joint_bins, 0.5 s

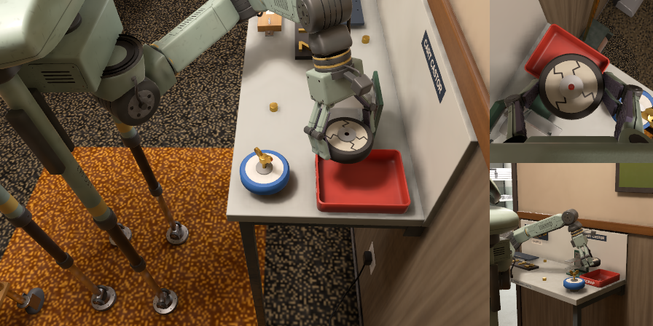R joints -51 100 62 112 74 87 -9, 686 -125 962, 22 -35 -91, -84 -54 1, 99. Torso joints 549. Camera 579 -626 1549, -11 60 -79, 99 7 -8

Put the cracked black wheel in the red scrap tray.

153 115 144 102 134 125 183 169 128
